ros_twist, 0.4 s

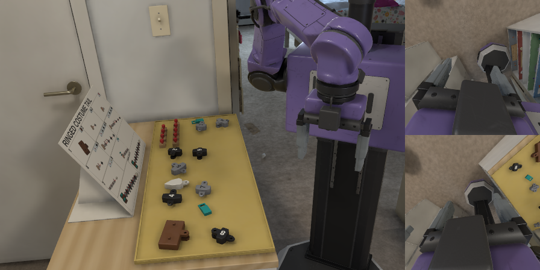R 487 44 1106, 0 0 -100, 0 -100 0, 94. L 359 409 1037, 0 0 -100, 0 -100 0, 94. Base. Camera 1117 163 1500, -74 -47 -48, -50 86 -8

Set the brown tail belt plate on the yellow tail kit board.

right_twist: {linear: {x: -0.001, y: -0.001, z: 0.001}, angular: {x: 0.00, y: 0.00, z: 0.00}}
right_gripper: {position: 0.094}
left_twist: {linear: {x: 0.002, y: -0.001, z: -0.001}, angular: {x: 0.00, y: 0.00, z: 0.00}}
left_gripper: {position: 0.094}
cmd_vel: {linear: {x: -0.002, y: 0.000}, angular: {z: -0.205}}
